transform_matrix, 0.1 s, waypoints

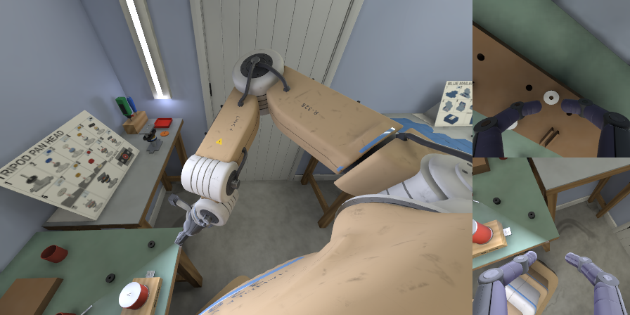R 337 -54 137, 43 27 -86, 53 -85 -1, 42, tips 0 -30 145, 0 29 146. L 400 499 43, 0 0 -100, 100 4 0, 25, tips 0 21 130, 0 -20 130. Base. Camera 84 -47 615, 58 -44 -69, -60 -80 0
right matrix: 0.733 0.530 0.427 0.337 0.454 -0.848 0.273 -0.054 0.506 -0.006 -0.862 0.137; gripper: 0.042; thumb: 0.000 -0.030 0.145; index: 0.000 0.029 0.146
left matrix: -0.041 0.999 0.000 0.400 0.999 0.041 0.004 0.499 0.004 0.000 -1.000 0.043; gripper: 0.025; thumb: 0.000 0.021 0.130; index: 0.000 -0.020 0.130
base: 0.000 0.000 0.000

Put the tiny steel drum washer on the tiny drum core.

right matrix: 0.733 0.530 0.426 0.337 0.452 -0.848 0.277 -0.054 0.508 -0.010 -0.861 0.137; thumb: 0.000 -0.029 0.145
left matrix: -0.041 0.999 -0.009 0.401 0.999 0.041 0.012 0.498 0.012 -0.009 -1.000 0.026; thumb: 0.000 0.022 0.130; index: 0.000 -0.021 0.130
